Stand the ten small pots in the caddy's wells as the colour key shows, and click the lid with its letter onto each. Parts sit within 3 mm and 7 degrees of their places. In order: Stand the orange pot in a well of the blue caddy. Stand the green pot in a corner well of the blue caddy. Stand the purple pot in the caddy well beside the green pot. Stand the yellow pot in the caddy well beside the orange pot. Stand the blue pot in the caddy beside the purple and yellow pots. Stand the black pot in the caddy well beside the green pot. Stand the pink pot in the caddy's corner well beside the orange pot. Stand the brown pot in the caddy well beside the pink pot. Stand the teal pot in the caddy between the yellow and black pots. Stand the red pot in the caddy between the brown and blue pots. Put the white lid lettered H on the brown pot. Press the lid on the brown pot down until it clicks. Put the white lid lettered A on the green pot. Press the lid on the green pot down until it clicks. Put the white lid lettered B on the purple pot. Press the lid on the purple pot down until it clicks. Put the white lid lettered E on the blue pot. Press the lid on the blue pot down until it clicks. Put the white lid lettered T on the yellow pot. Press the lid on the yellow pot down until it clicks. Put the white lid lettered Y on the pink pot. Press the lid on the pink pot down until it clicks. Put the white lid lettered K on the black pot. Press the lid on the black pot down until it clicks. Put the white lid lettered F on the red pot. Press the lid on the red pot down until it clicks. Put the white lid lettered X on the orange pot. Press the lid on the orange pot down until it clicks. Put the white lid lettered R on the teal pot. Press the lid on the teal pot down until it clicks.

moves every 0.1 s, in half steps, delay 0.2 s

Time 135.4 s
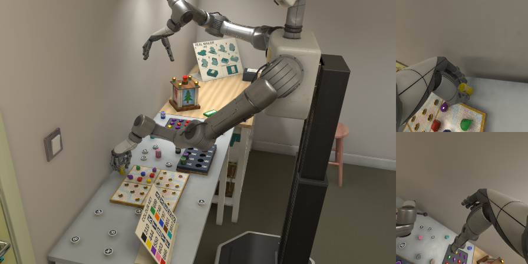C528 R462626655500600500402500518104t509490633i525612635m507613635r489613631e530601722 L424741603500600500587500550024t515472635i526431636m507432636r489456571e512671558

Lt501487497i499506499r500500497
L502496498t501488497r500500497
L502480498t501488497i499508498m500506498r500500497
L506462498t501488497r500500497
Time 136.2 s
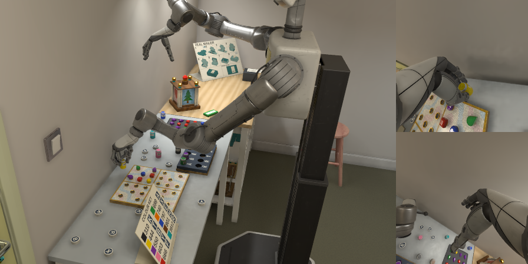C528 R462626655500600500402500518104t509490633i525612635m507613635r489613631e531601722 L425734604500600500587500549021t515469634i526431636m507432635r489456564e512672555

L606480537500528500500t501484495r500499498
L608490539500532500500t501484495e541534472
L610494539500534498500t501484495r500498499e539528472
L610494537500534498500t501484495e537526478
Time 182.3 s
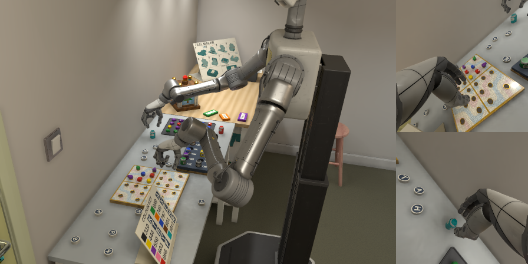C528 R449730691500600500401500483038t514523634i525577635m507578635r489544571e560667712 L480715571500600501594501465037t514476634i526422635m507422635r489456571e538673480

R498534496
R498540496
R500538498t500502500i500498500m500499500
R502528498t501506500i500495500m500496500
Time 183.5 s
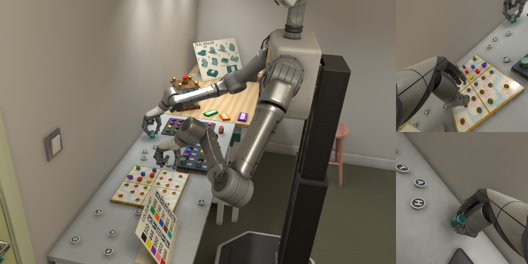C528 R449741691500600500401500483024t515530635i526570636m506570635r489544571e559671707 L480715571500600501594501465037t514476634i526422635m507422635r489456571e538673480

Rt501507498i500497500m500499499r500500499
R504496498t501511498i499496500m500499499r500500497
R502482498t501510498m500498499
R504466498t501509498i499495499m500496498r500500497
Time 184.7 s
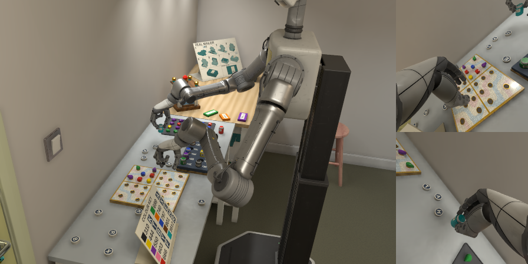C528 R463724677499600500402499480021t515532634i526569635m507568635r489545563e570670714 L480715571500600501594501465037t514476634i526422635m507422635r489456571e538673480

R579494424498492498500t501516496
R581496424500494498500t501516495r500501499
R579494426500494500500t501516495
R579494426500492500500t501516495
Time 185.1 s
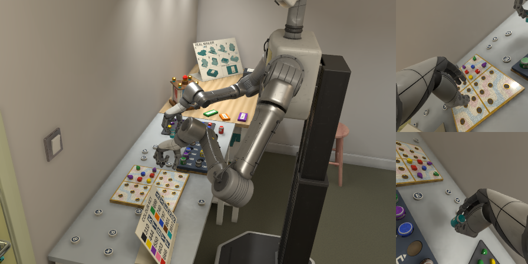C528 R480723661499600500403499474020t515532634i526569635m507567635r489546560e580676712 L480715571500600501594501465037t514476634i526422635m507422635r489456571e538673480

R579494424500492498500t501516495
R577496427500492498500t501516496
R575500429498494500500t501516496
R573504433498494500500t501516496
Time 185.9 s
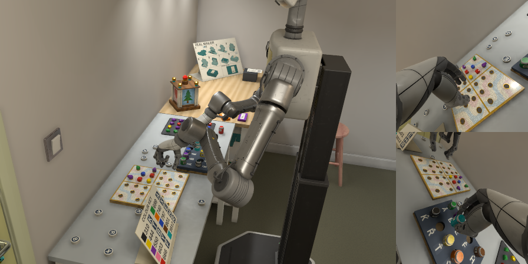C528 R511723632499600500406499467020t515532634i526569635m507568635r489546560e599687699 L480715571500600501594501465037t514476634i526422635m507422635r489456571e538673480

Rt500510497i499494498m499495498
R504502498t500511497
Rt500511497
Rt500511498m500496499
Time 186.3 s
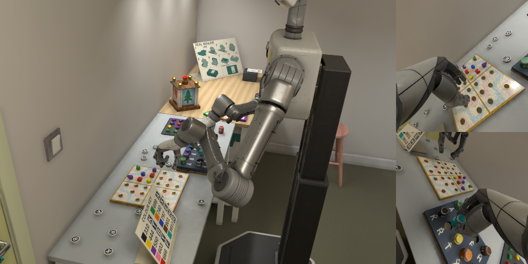C528 R515725629500600500406500466021t515531634i526569635m506567635r489546560e602688697 L480715571500600501594501465037t514476634i526422635m507422635r489456571e538673480

R504498500t500511498
Rt500511497
R502498500t500511497
Rt500511497
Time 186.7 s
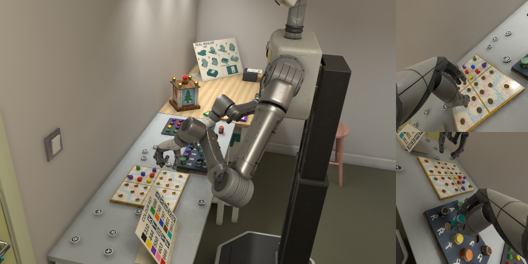C528 R515725628500600500406500466021t515531634i526569635m506567635r489546560e602688697 L480715571500600501594501465037t514476634i526422635m507422635r489456571e538673480

R502502500t500511497
R502514498t500511497
R504528496t500511497
R504534496t500511497
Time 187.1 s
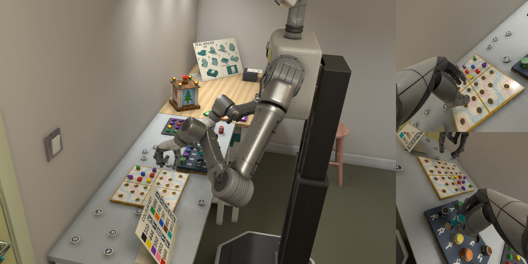C528 R515726628500600500406500466021t515531634i526569635m506567635r489546560e602688697 L480715571500600501594501465037t514476634i526422635m507422635r489456571e538673480

R504536498t500511497
R502530500t500511497
R502522500t499511497
R502518500t499511497
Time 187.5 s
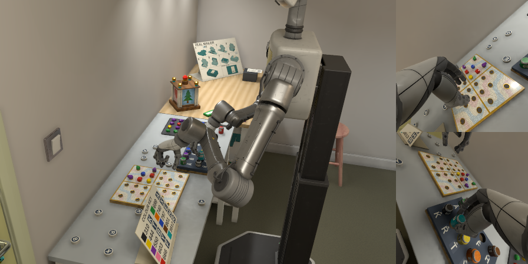C528 R515732628500600500406500466021t515531634i526569635m506567635r489546560e604689695 L480715571500600501594501465037t514476634i526422635m507422635r489456571e538673480

R502516500t500508498i499495499m500497499
R502516500t500503500i500498500m500499500
R502510500t500499500i500501500m500501500
R502504500
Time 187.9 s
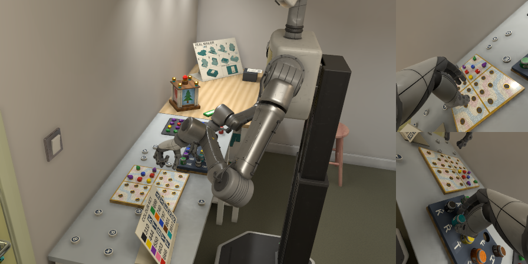C528 R515737628500600500406500466021t515531634i526570635m506568635r489546560e605690694 L480715571500600501594501465037t514476634i526422635m507422635r489456571e538673480

Ri500501500m500501500
R502500500t500499500i500501500m500501500
Rt500497500i500503500m500504500
Rt499493500i500507500m500509500r500499503
Rt499495500i500506500r500498506
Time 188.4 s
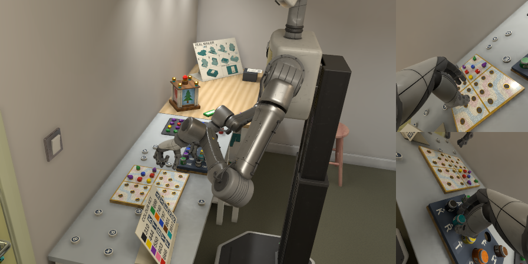C528 R515738628500600500406500466025t515529634i526571635m506569635r489546560e605690693 L480715571500600501594501465037t514476634i526422635m507422635r489456571e538673480

Rt500498500i500503500r500497507
Rr500499506
R502484500m501500500r500500505
R502468502
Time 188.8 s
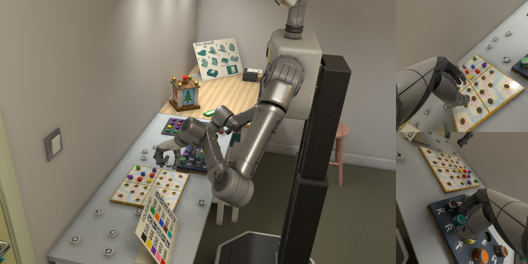C528 R515739628500600500406500466038t514524634i526577635m506578635r489544566e605690693 L480715571500600501594501465037t514476634i526422635m507422635r489456571e538673480

R509452522r500500502
R518442547500504500500
R529454577500510500500
R536476596500516500500e557456558 L502498502
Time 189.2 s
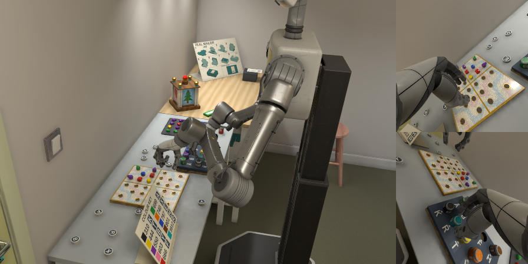C528 R516732629500600500406500466037t514524634i526577635m507578635r489544571e605689696 L480715571500600501594501465037t514476634i526422635m507422635r489456571e538673480

R539492606502520500500e569450555
R539500608502522500500e572448545
R539502606500522500500e574446539
R539502604500522500500e572444533
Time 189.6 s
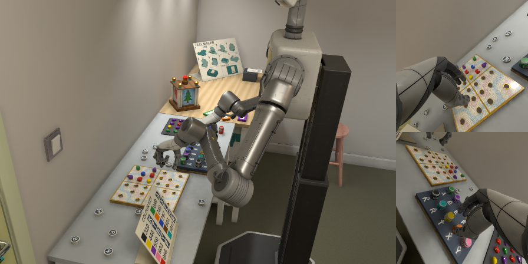C528 R522726648500600500403500477037t514524634i526577635m507578635r489544571e617679708 L480715571500600501594501465037t514476634i526422635m507422635r489456571e538673480

R539500606502524500500e567444529
R539502606502524500500
R539502606502522500500
R541502606502522500500
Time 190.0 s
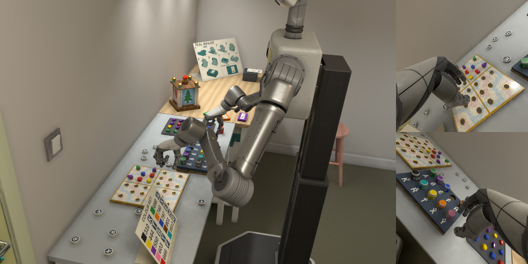C528 R530726672500600499400500493037t514524634i526577635m507578635r489544571e633667715 L480715571500600501594501465037t514476634i526422635m507422635r489456571e538673480

R539504604502522500500
R538506600502520500500
R534510589502516500500
R527514573502510500500
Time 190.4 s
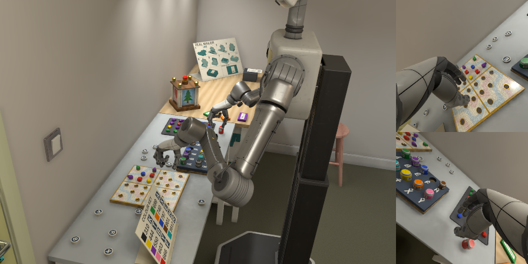C528 R539727695500600499400500510037t514524634i526577635m507578635r489544571e645655719 L480715571500600501594501465037t514476634i526422635m507422635r489456571e537673480

R518512549
R511508528
R507504512
hold
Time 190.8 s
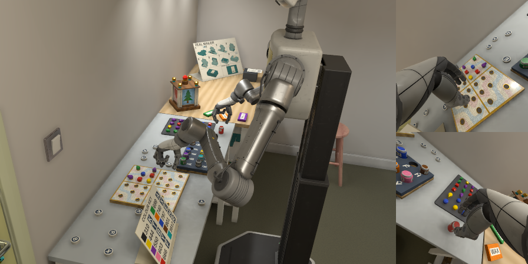C528 R544730711500600500402500517037t514524634i526577635m507578635r489544571e650648720 L480715571500600501594501465037t514476634i526422635m507422635r489456571e537673480

R502500500
hold
hold
hold
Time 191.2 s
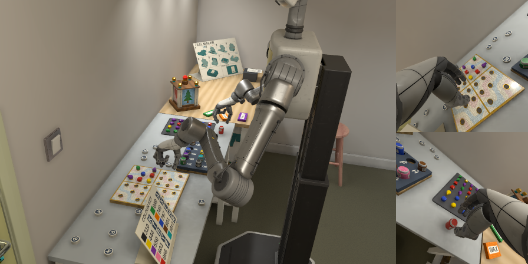C528 R545731713500600500402500518037t514524634i526577635m507578635r489544571e651647720 L480715571499600501594501465037t514476634i526422635m507422635r489456571e537673480

hold
hold
R502496496
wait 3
R498516496
R496534496e491526488
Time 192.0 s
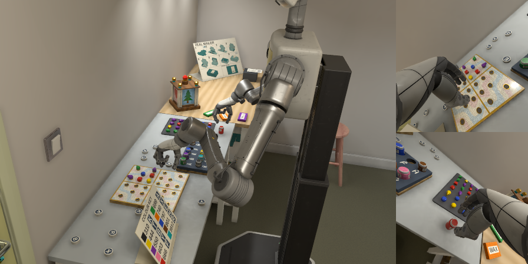C528 R545731713500600500402500518037t514524634i526577635m507578635r489544571e651647720 L480715571500600501594501465037t514476634i526422635m507422635r489456571e537673480

R498540496e491530486
R500538496500500502500t500502500i499499500m500498500e493528484
R500528498t501505500i499496500m500495500
R502516498t501505500m500495500
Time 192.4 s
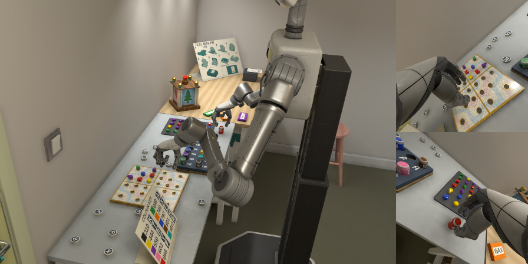C528 R544735712500600500402500518037t514524634i526577635m507578635r489544571e649652718 L480715571499600501594501465037t514476634i526422635m507422635r489456571e537673480

R502506498t501505500i500496500m500495500
Rt501504500i500496500m500495500
Rt501504500i500496500m500495500
Rt500499500i500496500m499500500
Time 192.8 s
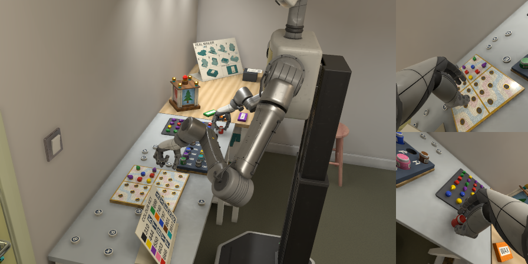C528 R544741712500600500402500518027t515529634i525573635m507572635r489544571e649655716 L480715571499600501594501465037t514476634i526422635m507422635r489456571e537673480

Ri500496500
Rt501506499i500499500m500497499
Rt501514497i500498499m500493498r500500497
Rt501513497
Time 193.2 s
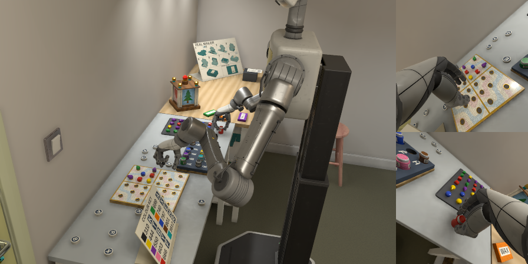C528 R544741712499600500402499518025t515529635i525569635m506571636r489544571e649655716 L480715571500600501594501465037t514476634i526422635m507422635r489456571e537673480

R502496498t501513497i499495499m500493498r500500497
R502482498t501512497r500500497
R500464498t501512497i499494498m500493497r500500497
R493442488t501512497r500500497
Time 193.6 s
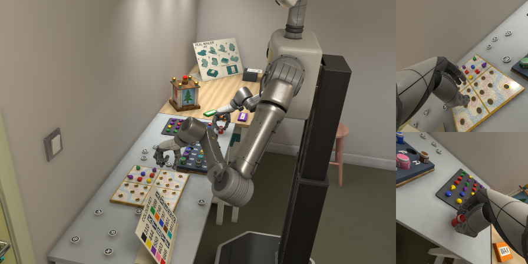C528 R544741712500600500402500518022t516532634i526570635m507570636r489544568e649655716 L480715571500600501594501465037t514476634i526422635m507422635r489456571e537673480

R483430475t501513496m500492497r500501497
R464440450t501513496r500501497
R447458426t501515495i499494498r500501497
R438474415t501517495i499493498m499491497
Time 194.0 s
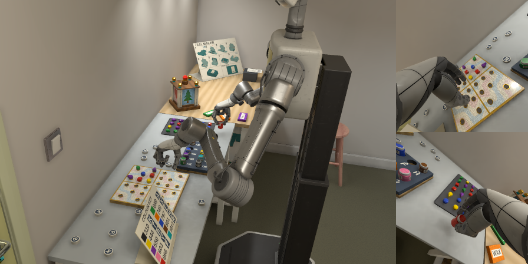C528 R542730710499600500402499518021t515532634i526570635m507569635r489544564e649650720 L480715572499600501594501465037t514476634i526422635m507422635r489456571e537673480

R436484411t501516495r500501498e429570483
R436490411t501516495
R438490413t501516495r500501499
R438490413t501516495
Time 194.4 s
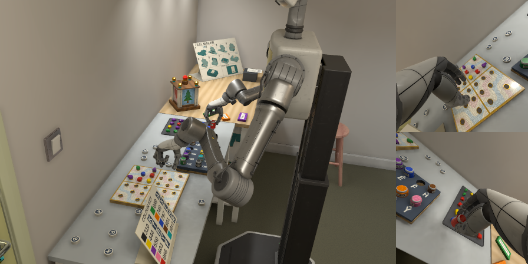C528 R530724693500600500402499518021t516532634i526570635m506569635r489545561e637662718 L480715571499600501594501465037t514476634i526422635m507422635r489456571e537673480

R436492411t501516495m500491496
R436496413t501516495
R440498417t501516495e414550452
R451504430t501516496
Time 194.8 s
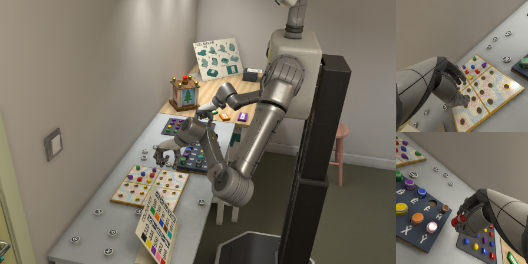C528 R516723674500600500402500518021t516532634i526570635m506569635r489546560e620678709 L480715571499600501594501465037t514476634i526422635m507422635r489456571e537673480

R461508444t501516496
R476508463t501516496
R487506481t501516495
R496502492t501516495
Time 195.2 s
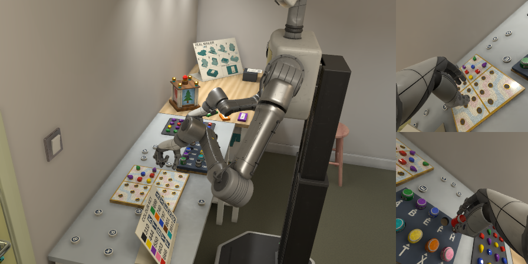C528 R504724658500600500402500518021t516532634i526570635m506569635r489546560e604687699 L480715571500600501594501465037t514476634i526422635m507422635r489456571e538673480

R500500498t501516495
R502500500t501516495
Rt501516495
Rt501516495
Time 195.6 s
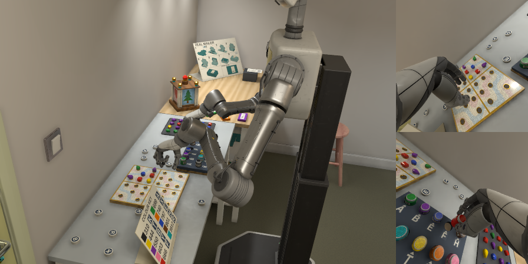C528 R502725656500600500402499518021t516532634i526570635m506569635r489546560e602688696 L480715571500600501594501465037t514476634i526422635m507422635r489456571e538673480

Rt501516495
Rt501516495
Rt501516495
Rt501516495
Rt501516495
Rt501516495
R502500502t501516496
Rt501516496
Rt501516495
Rt501516495
Rt501516495
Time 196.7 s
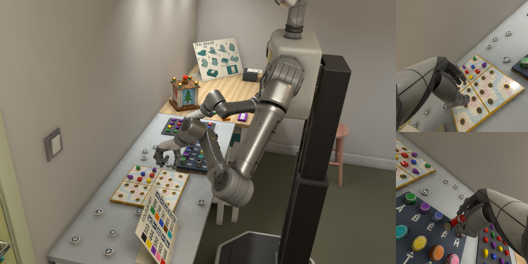C528 R502725656500600500402500518021t516532634i526570635m506569635r489546560e602688696 L480715571500600501594501465037t514476634i526422635m507422635r489456571e538673480

R502506498t501516495
R504520494t501516495
R504532492t501516495
R502536496500500500500t501516495
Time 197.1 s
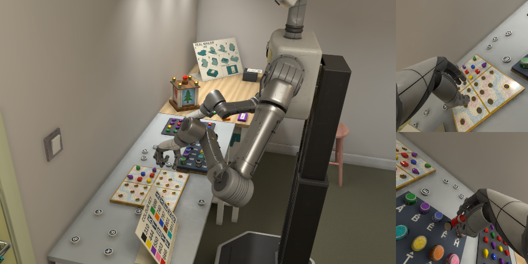C528 R502725656500600500402500518021t516532634i526570635m506569635r489546560e602688696 L480715571500600501594501465037t514476634i526422635m507422635r489456571e538673480

R500532498t501516495
R502526500t501516496i498492498
R502520500t501516496
R502516500t501516496e498500502
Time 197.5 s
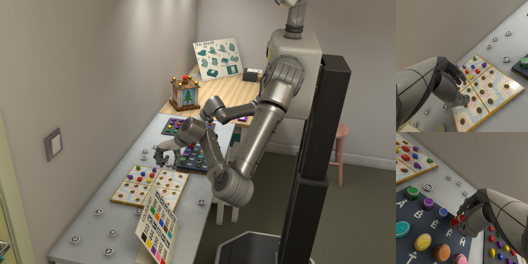C528 R502733655500600500402500518021t516532634i526570635m506569635r489546560e604690694 L480715571500600501594501465037t514476634i526422635m507422635r489456571e538673480

R502514500t500508498i500496499m500496499
R502512500t500500499i501500500m500500501
R502508500i500501500m500501500
Rt500500499i500501500
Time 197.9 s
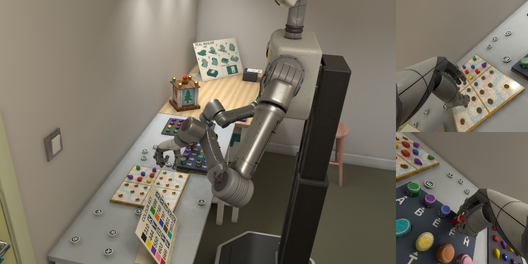C528 R502737655500600500402500518021t515532634i525570635m506569635r489546560e604690694 L480715571500600501594501465037t514476634i526422635m507422635r489456571e538673480

Ri500501500m500501499
Rt500499501i500501500m500501500
Rt499495501i500505500m500505500r500500501
Rt499494500i500507500m500507500r500498505
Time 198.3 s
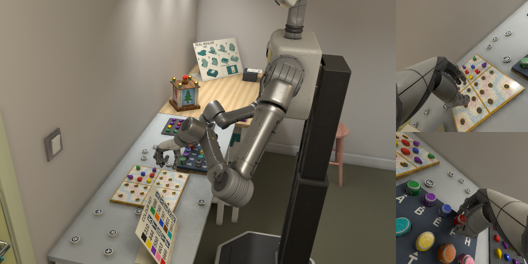C528 R502738655500600500402500518025t515530634i526571635m506571635r489546560e605690693 L480715571500600501594501465037t514476634i526422635m507422635r489456571e538673480

Ri500505500r500499506
Rm500502500r500499506
R502492500t500499500m500501500r500499506
R502478500
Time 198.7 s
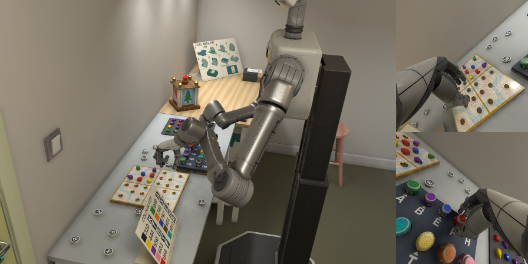C528 R502738655500600500402500518037t514525634i526578635m506577635r489545564e605690693 L480715571500600501594501465037t514476634i526422635m507422635r489456571e538673480

R492464500r500499503
R472450505
R446454512
R421476518e420492510
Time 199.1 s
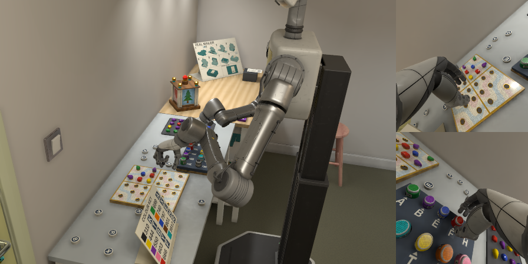C528 R502734655500600500402500518038t514523634i526578635m506578635r489544570e603690694 L480715571500600501594501465037t514476634i526422635m507422635r489456571e538673480

R407496520e412490504
R401508522e414490498
R405514522e418488494
R409516520
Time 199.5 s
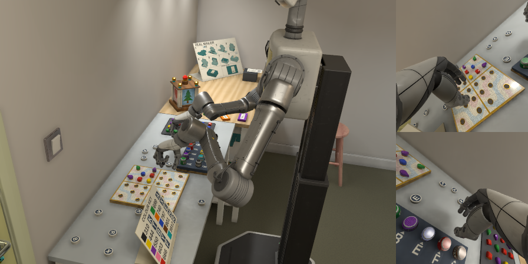C528 R488729658500600500402500518038t514523634i526578635m506578635r489543571e588688696 L480715571499600501594501465037t514476634i526422635m507422635r489456571e538673480

R417516518
R433518515
R452516512
R472510507
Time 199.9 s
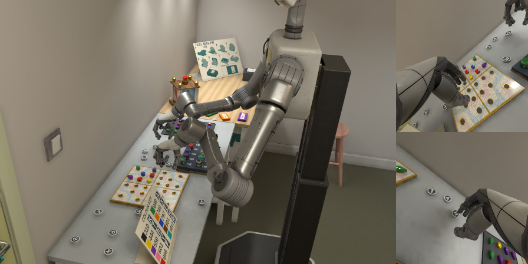C528 R468732662501600500402501518038t514524634i526578635m506578635r489543571e572685694 L480715571499600501594501465037t514476634i526422635m507422635r489456571e538673480

R486504503
R496502502
hold
hold
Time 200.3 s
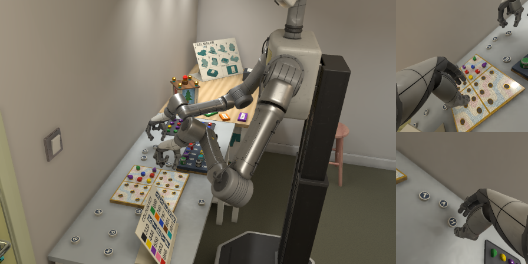C528 R458735664500600500402500518038t514524634i526578635m506578635r489543571e566684692 L480715571500600501594501465037t514476634i526422635m507422635r489456571e538673480

hold
hold
R498516496
R494534494
R496540494
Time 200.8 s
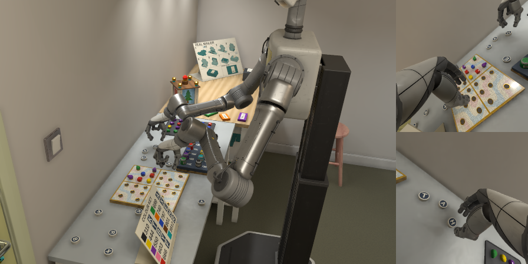C528 R457736664500600500402500518038t514524634i526578635m506578635r489543571e566684692 L480715571500600501594501465037t514476634i526422635m507422635r489456571e538673480

R498538498t500501500i500499500m500498500
R500528500t501504500i500496500m500495500
R502516498i500496500
R504506500t501504500i500496500m500495500
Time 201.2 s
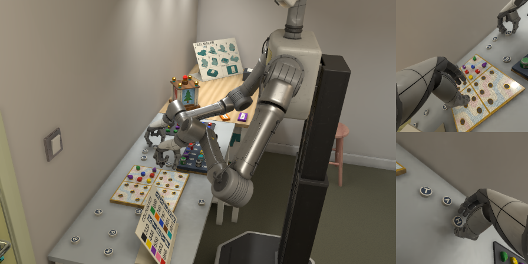C528 R456745664500600500402500518037t514524634i526577635m506577635r489543571e565686688 L480715571500600501594501465037t514476634i526422635m507422635r489456571e538673480

Rt501503500i500496500m500495500
Rt500503500i500496500m500495500
Rt501503500i500495500m500495500
Rt500499500i499500500m500499500
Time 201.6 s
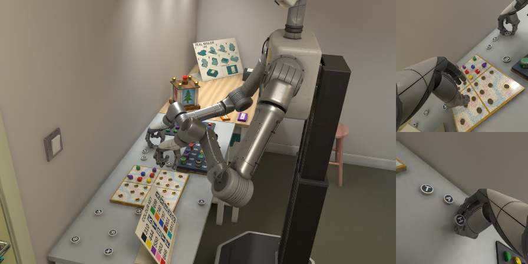C528 R456746664500600500402500518026t515528634i526572635m506571635r489543571e565686687 L480715571500600501594501465037t514476634i526422635m507422635r489456571e538673480

Rt500507498i499498499m500497498r500500499
R502500500t501514496i499495498m500495497r500500497
Rt502518495i499493498m500493497
R502496500t501516496i499492498r500500497
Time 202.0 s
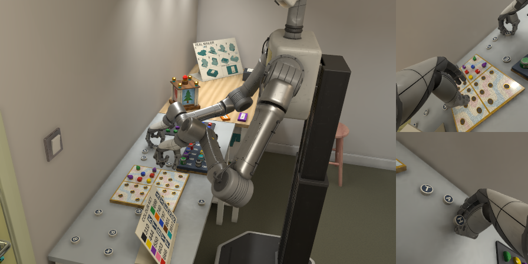C528 R456746664500600500402500518025t515528634i525571635m506569635r489543571e565686687 L480715571500600501594501465037t514476634i526422635m507422635r489456571e538673480

R502480500t501515496m500492497r500500497
R504462500t501515496r500500497e495490516
R520442501t501515496r500500497
R542428504t501515496r500501497
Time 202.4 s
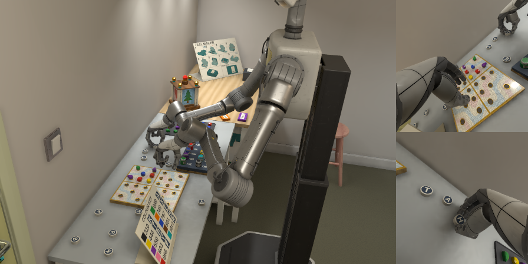C528 R456745664500600500402500518023t515530633i525570635m507569635r489543567e565686688 L480715571500600501594501465037t514476634i526422635m507422635r489456571e538673480

R570432507t501515496r500501497
R592442508t501515496
R605456509t501515496r500501498
R609464509t501515496e582496536
